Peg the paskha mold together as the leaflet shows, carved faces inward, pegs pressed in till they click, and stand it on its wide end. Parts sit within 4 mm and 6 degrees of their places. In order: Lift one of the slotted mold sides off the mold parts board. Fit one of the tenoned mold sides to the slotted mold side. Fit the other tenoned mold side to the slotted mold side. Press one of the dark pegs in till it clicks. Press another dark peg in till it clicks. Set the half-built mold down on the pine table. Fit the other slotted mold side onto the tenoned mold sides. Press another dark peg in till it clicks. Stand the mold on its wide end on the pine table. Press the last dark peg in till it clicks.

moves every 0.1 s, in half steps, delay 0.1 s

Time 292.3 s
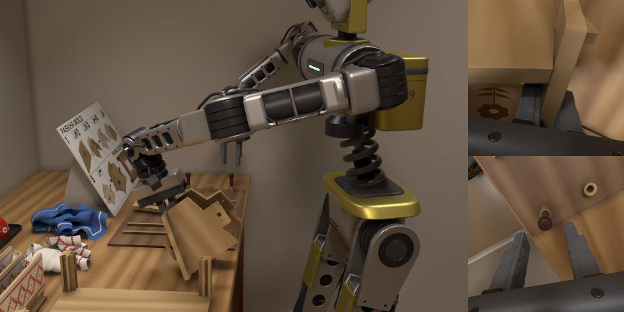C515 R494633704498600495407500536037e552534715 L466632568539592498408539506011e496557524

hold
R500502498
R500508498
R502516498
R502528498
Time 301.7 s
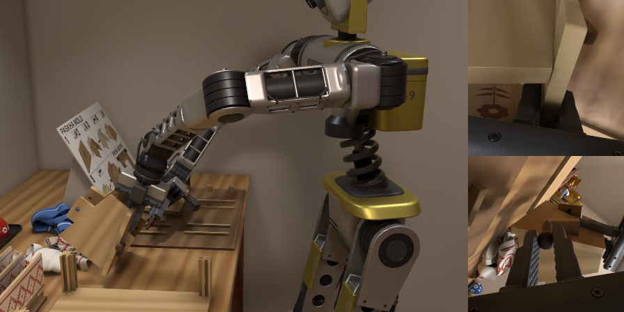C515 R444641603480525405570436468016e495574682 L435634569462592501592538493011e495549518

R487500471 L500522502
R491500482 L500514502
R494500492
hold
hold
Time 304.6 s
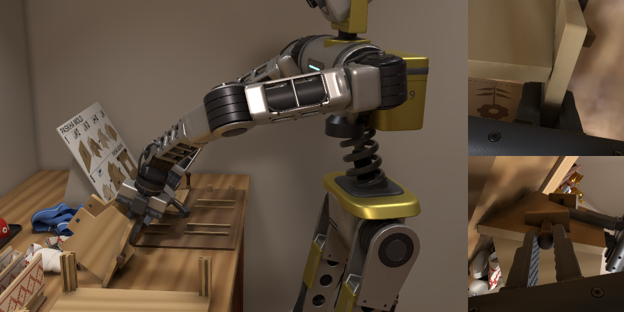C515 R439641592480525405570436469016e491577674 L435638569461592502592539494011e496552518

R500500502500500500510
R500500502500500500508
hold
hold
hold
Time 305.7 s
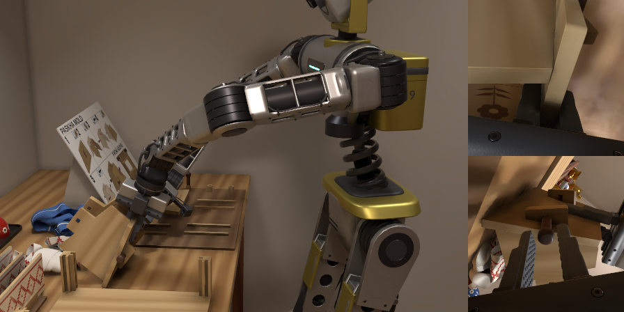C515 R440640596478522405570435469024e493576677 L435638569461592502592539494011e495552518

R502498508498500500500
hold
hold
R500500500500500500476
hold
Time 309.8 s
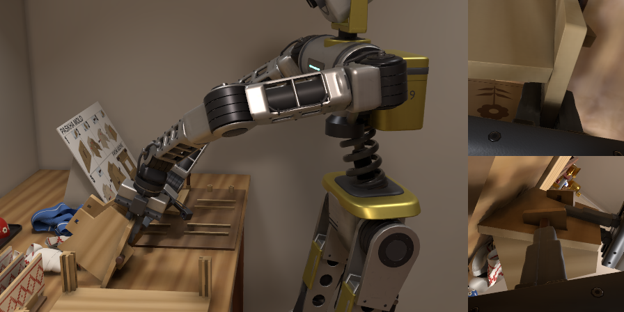C515 R440641592477520405570435470000e493578675 L435638567460592501592540495011e496552518

R497498486
R497496486
hold
R499494486
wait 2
R499496486
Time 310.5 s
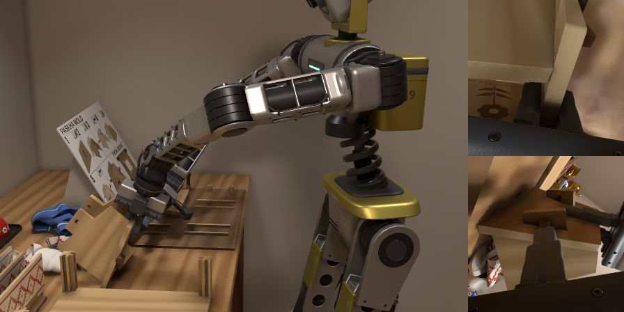C515 R440641592478521405570435469000e493578675 L435638567460592501592540495011e496552518

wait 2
R498496492
R500496500
R501494516
R502494532 L506502508
R504494540 L506498504500502496500
R506494538 L512490503498502492500
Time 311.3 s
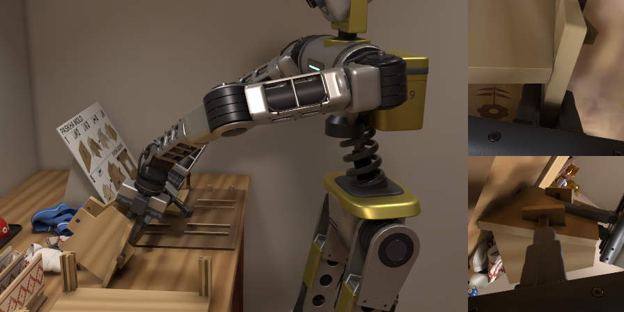C515 R440639597478520405570435470000e494576679 L435638568461592502592539494011e496552518

R506494530 L524482499499500486500
R505496520 L536478498499500482500
L552480497499500476500
L562486495500500470500e501484486
L568488496500500466500
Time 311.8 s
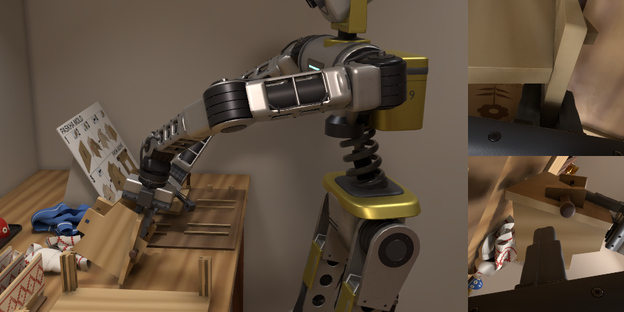C515 R441638603478520405570435470000e495575682 L444635568476597501597524493011e496550516

L570488496498500466500
L572488496498500466500
L570490494498500466500
L566492493498500466500
L558494493498500470500e502504496
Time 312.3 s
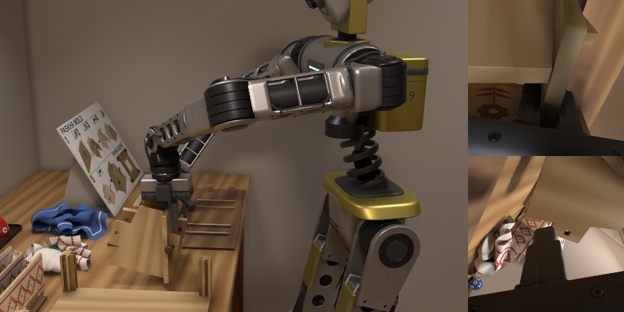C515 R441638602478520405570435470000e495575682 L463633567508600499599492493011e496549513

L543504490499500476500e502506498
L527514489499498484500
L513520491499498490500
L502520496500500496500
L500512504
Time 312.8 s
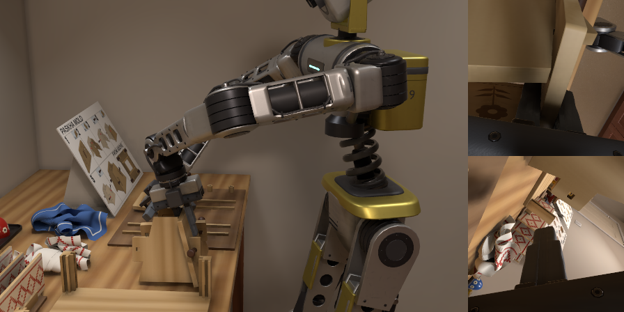C515 R441639602478520405570435470000e495575681 L473635564529596498596471494011e497552513

L499506512
L501504516
L501502516
L503502512
hold
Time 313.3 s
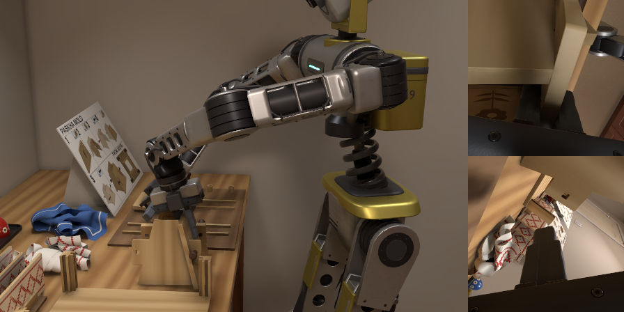C515 R441638602478520405570435470000e495575681 L473637567527596498596472494011e496554515

L504502498500502500500
L504502492
L503500490500500500500
L500500492
L500500496
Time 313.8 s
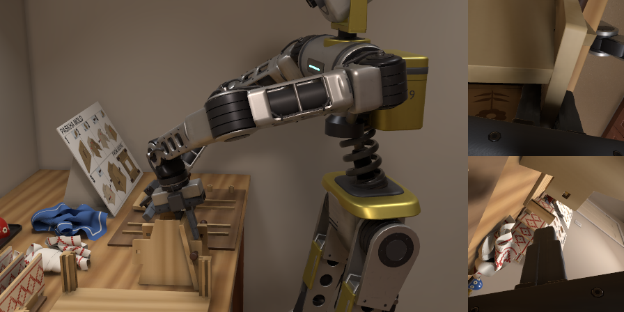C515 R441639602478520405570435470000e495575681 L474637566527596498596473493011e497554514

L500500498500500500500
L500500500
hold
L500500500500500500523
hold
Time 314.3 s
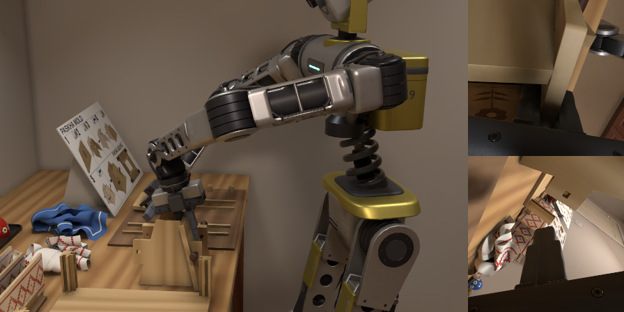C515 R441638602478520405570435470000e495575681 L474638566527596498596473494028e497554514

hold
hold
L500498500
L496488502
L494476502
L490460501
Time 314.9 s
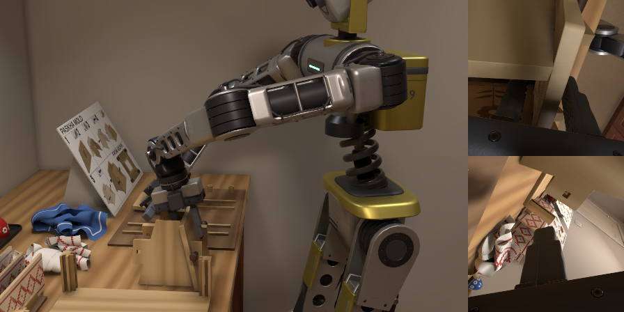C515 R441638602478520405570435470000e495575681 L473636566527596498596473494034e497553514

L486446499
R500500502502502500500 L484440499e496460498
R498500506504506500510 L484442501e498464498
R495500514506512498508 L488456501e500476498
R495500522510518497500 L492472502500500500500
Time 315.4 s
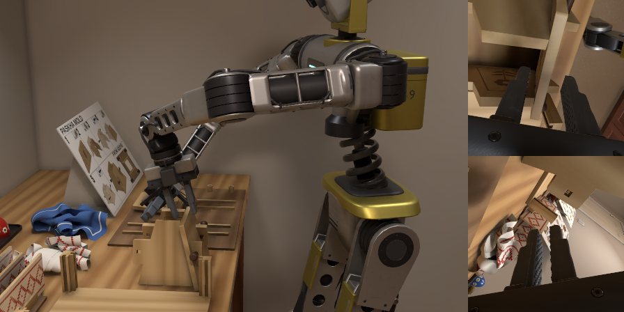C515 R441638603475522406569435467010e496574682 L469621566526596498596473494034e496545513

R492500530514524497503 L496486500
R492500536516528495505
R492498538518530493500 L500500500
R492496538520530493503
R494496538520528493500
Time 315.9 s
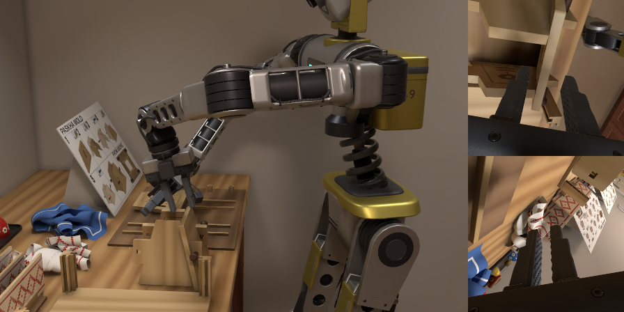C515 R439638613452538421552440439014e505570694 L469619566526596498596473494034e496543513

R494494538518528491503
R496494538519528489500
R496496538521526487504
R496496542521526485500
R494494544521526485500
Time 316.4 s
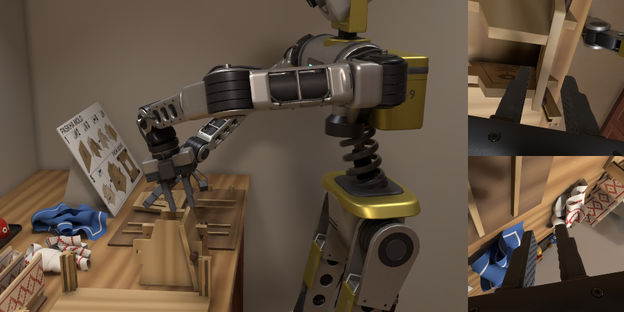C515 R438637622441555441531448420021e515573700 L469619566526596498596473494034e496544513

R496494544521526485500
R496494542521524483504
R498496542521522481500
R498498542521522481500
R500502542521522481500
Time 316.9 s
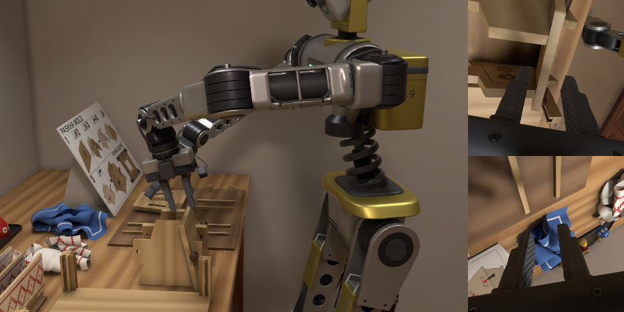C515 R437635634441574467504462407025e519574701 L469619566526596498596473494034e496544513

R500504540519520479500
R502506542519518477500
R504508542521518477500
R504512542521518477500
R502514542521516475500
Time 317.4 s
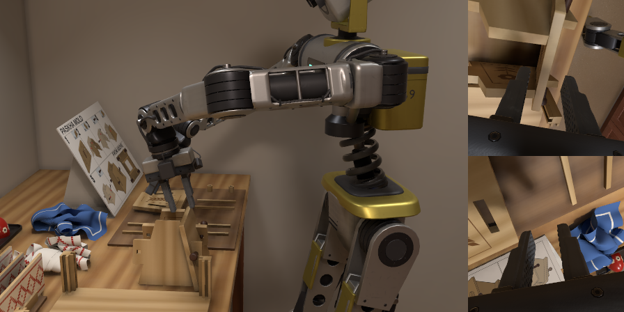C515 R438637646454589493480482404025e515573699 L469619566526596498596473494034e496543513

R504516540519512475500
R504516534517510477500
R503514528515508483500
R503510518511506489500
hold
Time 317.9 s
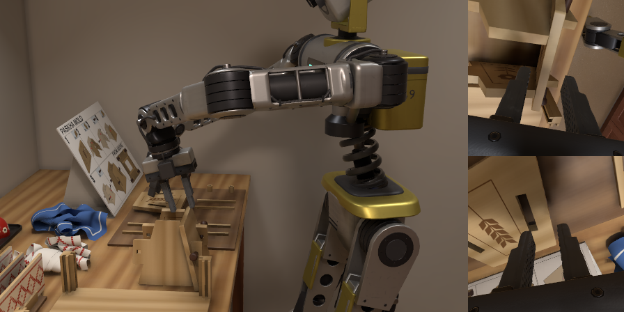C515 R439641655473596511469502405025e509575694 L469619566526596498596473494034e496543513

hold
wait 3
L500502500
hold
hold
hold
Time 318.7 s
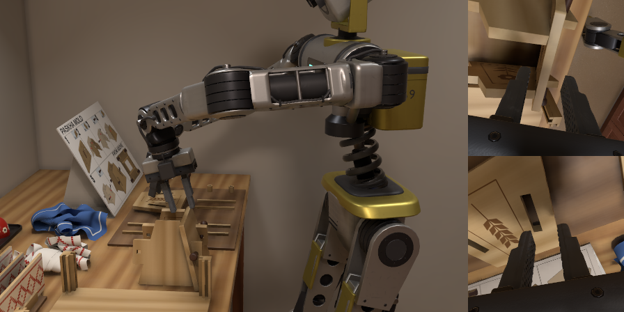C515 R439641655474596513468504405025e508575694 L469619566526596498596473494034e496544513

R500508500
R498518500
R500528500
R500532500
R500536498
R500538498502500500500
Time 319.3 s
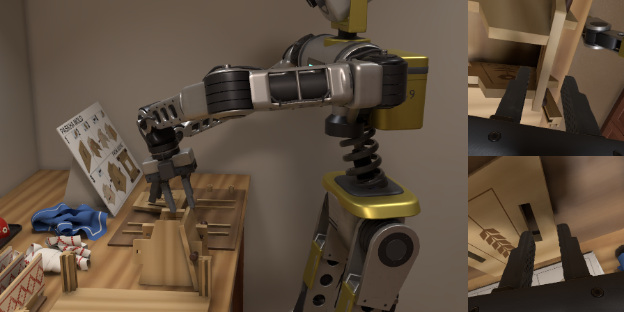C515 R439647655474596513468504405025e508578692 L469619566526596498596473494034e496544513

R500534500
R500526500
R500516500
R500510500
hold
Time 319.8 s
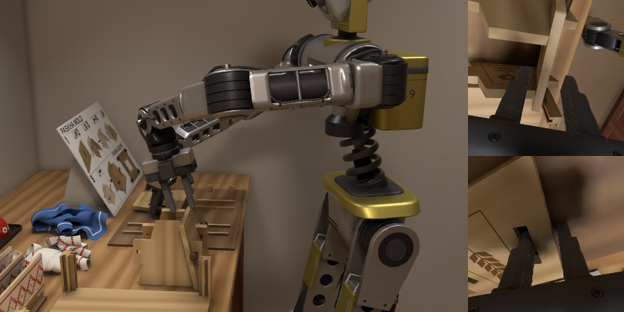C515 R439654655474596513468505405025e508581690 L469619566526596498596473494034e496544513

hold
R500500500500500500475
hold
hold
hold
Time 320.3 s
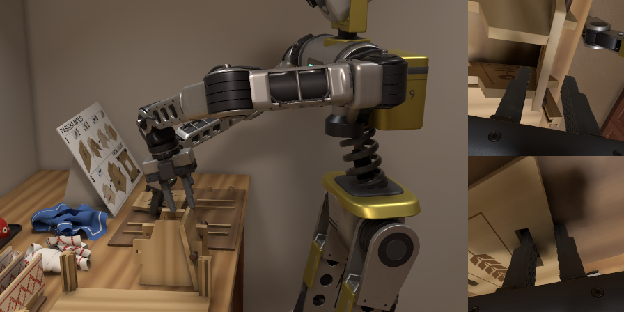C515 R439655655474596514468505405020e508581689 L469619566526596498596473494034e496544513

R500498500
R500492500
R500484500
R498472500
R498462500
R500458500
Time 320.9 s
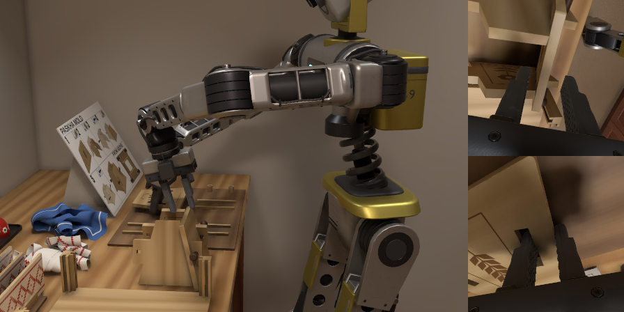C515 R439652655474596513468505405020e508580690 L469619566526596498596473494034e496544513

R500460500
R500468500
R500478500
hold
hold
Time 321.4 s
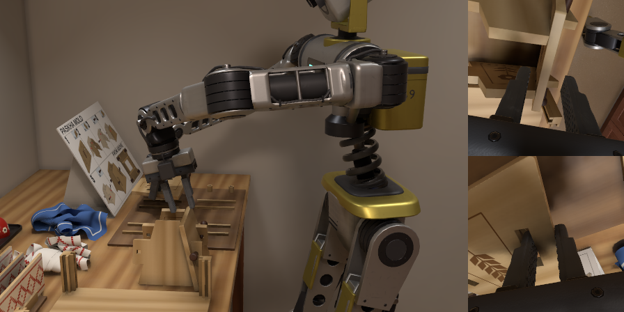C515 R439643655474596513468505405020e508577693 L469619566526596498596473494034e496544513

hold
R502494492498496504500 L500496502500504500500
R505488482493492510500 L500490504502510502500
R511480473489488513500 L498482506504518502500
R516476463487486517500 L496478506504524502503
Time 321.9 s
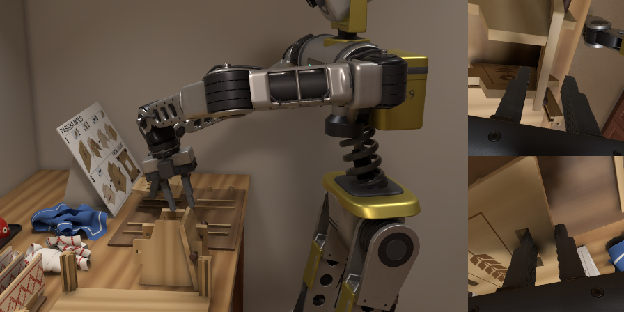C515 R440641653469595509472500404020e511575695 L469618567526597498596474488034e496543513

R518470455483482521500 L495474510504528504500
R521468451481480523500 L497472512504530504500
R521468451481480525500e525478527 L497472512504530502500
R521468449483480525500 L495474510504530502500
R521468449483478523500 L495472510504530504500
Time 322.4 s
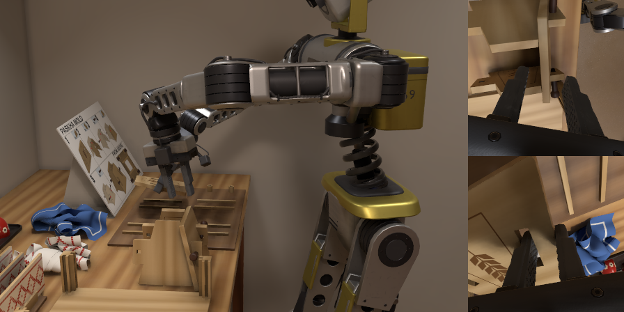C515 R444634641452587489489482402020e517572701 L468611569522597495591477465037e495540515

R521468451481478523500 L495472510504530504500e500478506
R522468453481480525500 L497472512504530502500
R523468451481480525500 L495472512504530502500
R523468449481480523500 L495472512504530502500
R523468451481480523500 L495472512506530504503
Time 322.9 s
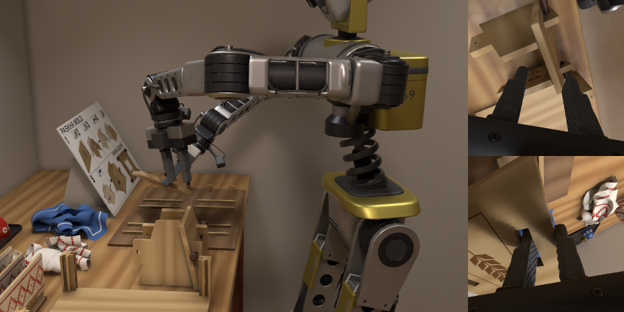C515 R450625628438570464514465407020e523568705 L466604572517598493578482440037e495535517

R525468451483480525500 L497472510506530504500
R527468451483480525500 L495472510504530504500
R525470451481480525500 L495472512504530502500
R525470451481480525500 L495472512504530502500
R526470453481480525500 L495472512504530504500
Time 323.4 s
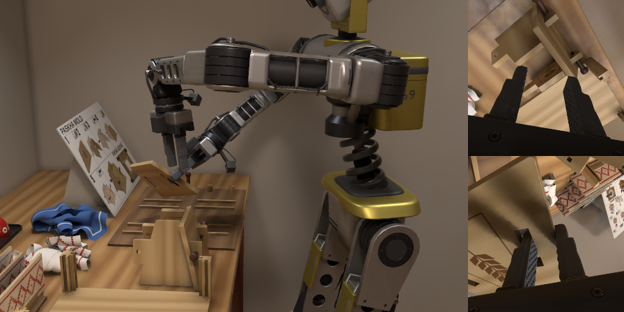C515 R457616613434544439543455422020e531574705 L465595576512599493555488418040e495532518

R526470453481480525500 L497472512504530504500
R526472453481480523500 L497474512504530502500e502482506
R529474451483480523500 L495472512504532502500
R528474453483480525500 L495472512506530504500
R528474453481480525500 L495472512506530504500
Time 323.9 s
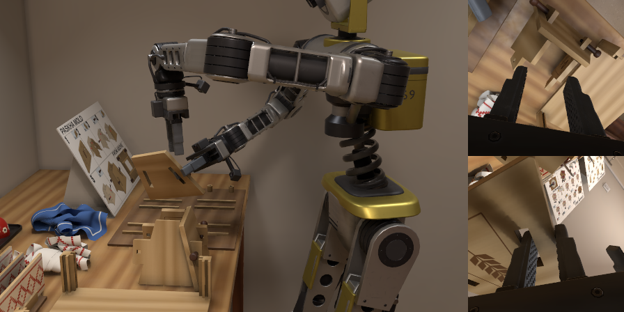C515 R465608600441517421567456440020e540586699 L464588579507600494529493405040e496528519

R528474453481480525500 L495472512504530504500
R528476455481480525500 L495472512504530502500
R530478456481480523500 L495472512504530502500
R532478456481480523500 L497472512504530504500
R530480458483480523500e506538454 L497474512504528504500
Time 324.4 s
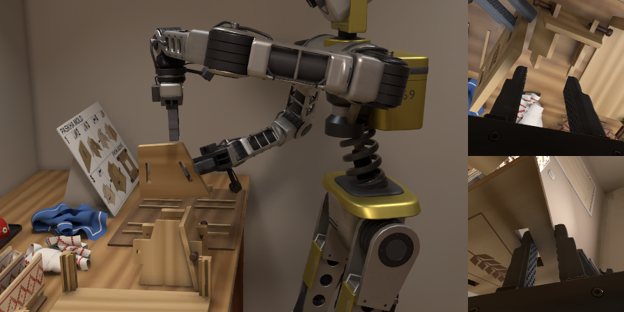C515 R473602587456490411586464462020e545598688 L463580582502600497501497400040e496525520

R526482463485482521500e502534456 L497476512504526502500
R520486471487486517500e498524468 L498482508504520502500
R515492481491492512500e495514480 L498488506502512502500
R509496490496496506500 L498494502500506500500
L500498502
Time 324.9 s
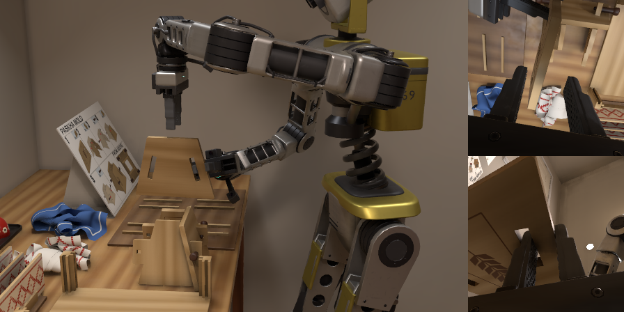C515 R478598579470474408594474477020e545604681 L462575584500600500483500401040e496524521

hold
hold
L500508500
L502518500
L502532500
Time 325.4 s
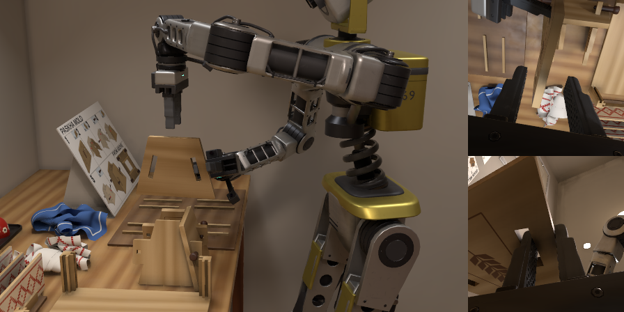C515 R478598579471473408594475478020e545604681 L462575585500600500482500402040e496524521

L500544500e498516494
L500554500e496522498
L500558500e496526498
L500554500e496526500
L500544500e498520498
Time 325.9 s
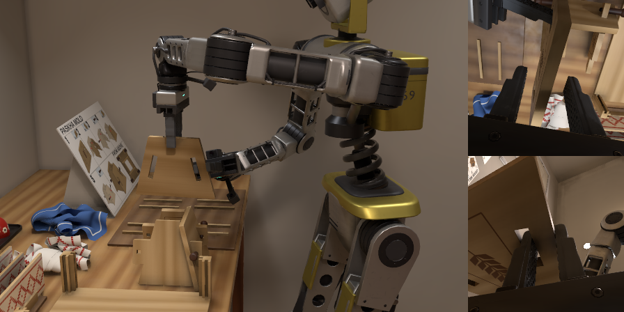C515 R478598579471473408594475478020e545604681 L462588585500600500482500402040e495530521

L502530500
L500518500
hold
L500502500
L500500500500500500460
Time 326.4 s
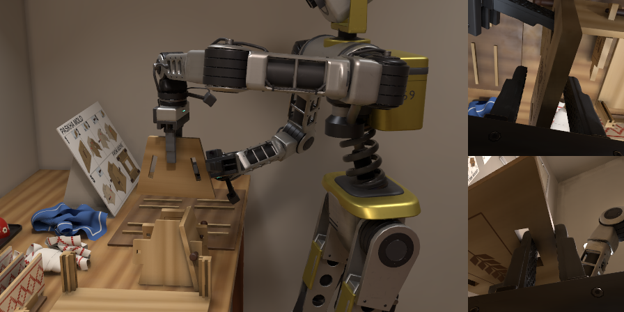C515 R478598579471473408594475478020e545604681 L462595585500600500482500402040e495533521

hold
hold
hold
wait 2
R500500500500500500510
R500500500500500500504
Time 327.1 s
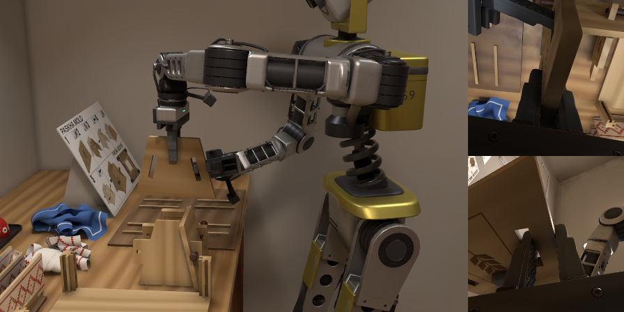C515 R478598579471473408594475478020e545604681 L462595585500600500482500402011e495533521

R500500502
R500500508
R503500516
R507500528
R506502538502500500500 L500496498500502500500
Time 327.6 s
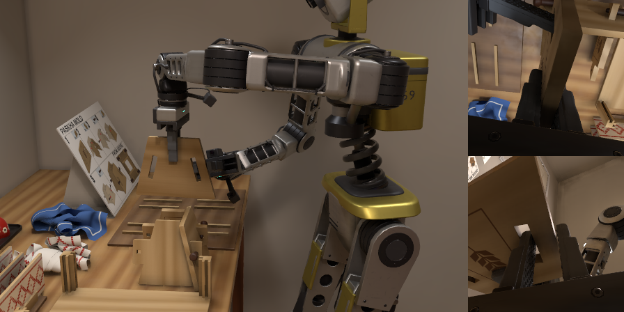C515 R479598582471473408594475478024e546602683 L462595585500600500482500402011e495533521

R506504542504498500500 L496492498500506500500
R504508534506496498500 L488486495498514502500
R499514524510494499500 L478480491498524504500
R495516516514492499500 L473478489498530506500
R491518510518492497500 L467478486496534506500
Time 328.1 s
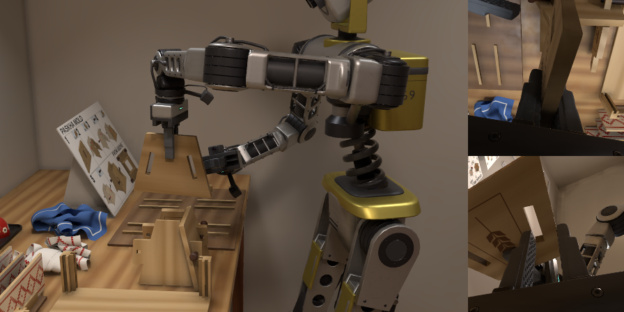C515 R480600590474478406595475479024e546597690 L460593584499600499472499404011e495532521

R489518509520492497500 L465484486496536506500
R489516511518492497500 L463492488496536508500
R491516514518492497503 L461498486496536508500
R491516514520490497500 L461504486496538506500
R491516514520490497500 L461512488496536506500
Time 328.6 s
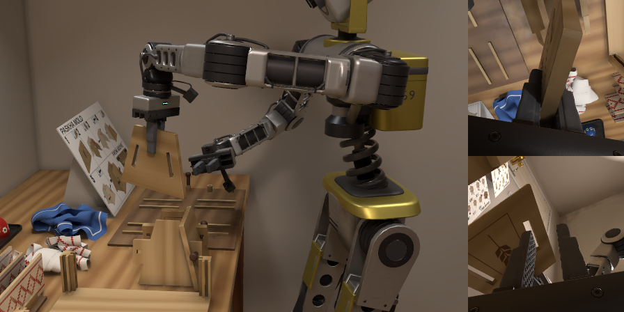C515 R477605594481497402596476483027e535587698 L449589579491600497439492421011e494532522

R491518512518490497500 L461520488494536506500e500508508
R491518512518490497500 L463526486496536506500e498510506
R491516510518492497500 L465532488496538508500e498518502
R492518508520492497500 L467538486496538508500e498520500
R492522506520492497500 L469546488496536506500
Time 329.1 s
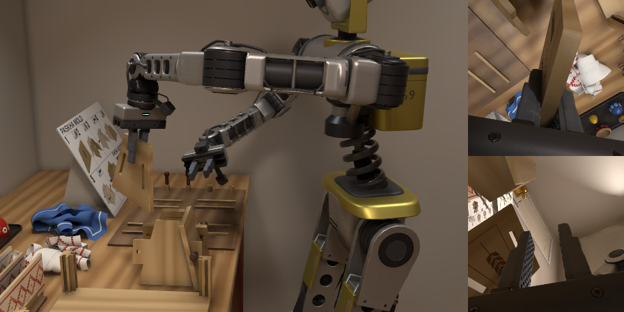C515 R475609596490513401596476487027e528581701 L440596576485599496418486444011e494535523

R492524504520490497500 L473552487496536506500
R492526498518490497500 L477560487496536506500
R492526492518490497500 L481566485496536506500
R495528486518492497500 L487574487496536506500
R493532482520492497500 L491578487496536508500
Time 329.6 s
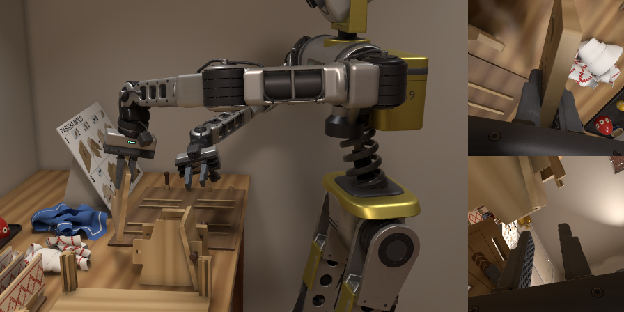C515 R473616596499531405596475491027e520577700 L432611573479598498405479476011e494544523

R495534478518492497500 L497578488496534506500e504536494
R495528480514492499500 L501568490498528504500e504530496
R497522484510494499500 L500550492498520504500
R499512490508498500500 L502530494498512504500
R500506496504500500500 L502512498
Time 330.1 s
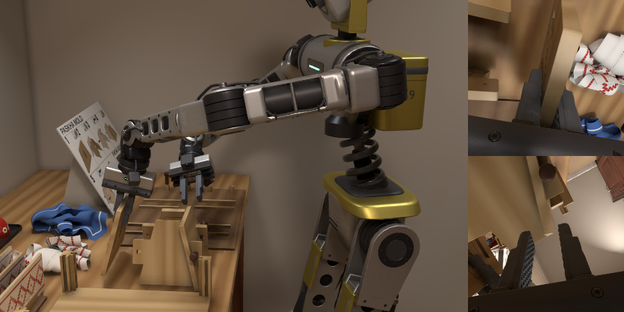C515 R471624591506545411596474494027e511578694 L431631570474597502404474505011e495554522

R500500500
hold
hold
hold
R502502494 L502500500
R503506488 L506504500500498498500
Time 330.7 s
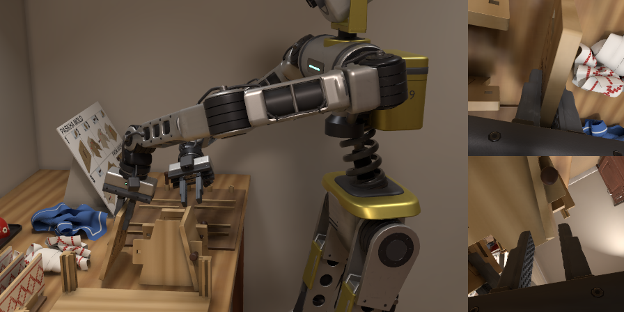C515 R471624590506546411596474493027e511579693 L432632570474596502404474506011e495554522

R503508480 L510508499500496498500
R503512476500498500500 L514510499502496500500
R503514472 L516510497500496500500
R503514472 L516510499500496500500
R503512474 L514510501500496500500
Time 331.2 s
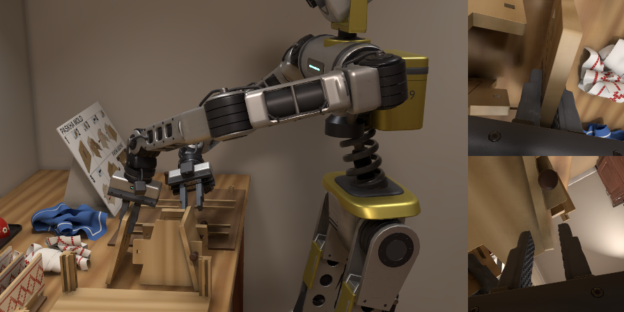C515 R472627584507546411596474494027e509582689 L435634569474597501403474502011e496555520

R503510480 L510508501
R501506486 L506504498
R500504492 L506502500
R500502496 L504500500
hold
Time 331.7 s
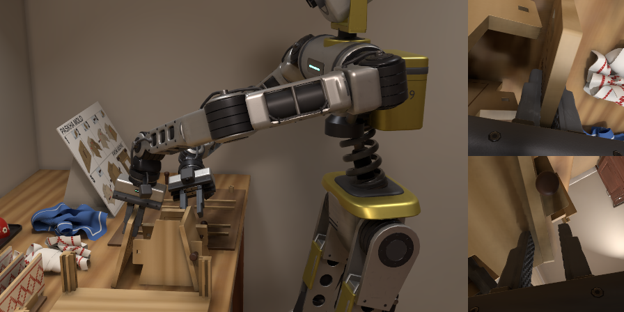C515 R472629580507546411596474494027e507584686 L437636569474597501403474502011e496556519

L498498500500498500500
R500500500498500500473
hold
L502500500
hold
